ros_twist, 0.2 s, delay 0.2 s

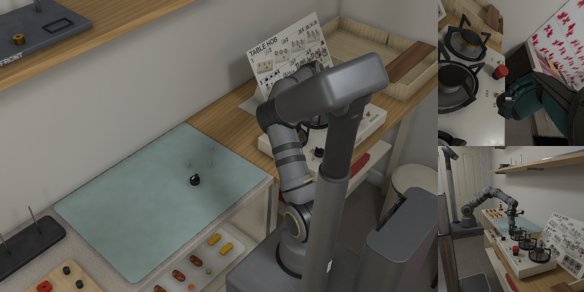R 293 -482 161, 0 1 -100, -55 -84 -1, 26, tips 13 18 104, 18 57 105, 3 56 105. Base. Camera -321 689 1159, 53 -53 -66, -73 -69 -3

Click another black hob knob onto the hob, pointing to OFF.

twist: {linear: {x: -0.020, y: -0.031, z: -0.001}, angular: {x: 0.01, y: -0.04, z: -0.10}}
gripper: {position: 0.011}
thumb: {thumb_x: 0.000, thumb_y: 0.000, thumb_z: 0.000}
index: {index_x: 0.000, index_y: 0.000, index_z: 0.000}
middle: {middle_x: 0.000, middle_y: 0.000, middle_z: 0.000}
cmd_vel: {linear: {x: 0.000, y: 0.000}, angular: {z: 0.00}}
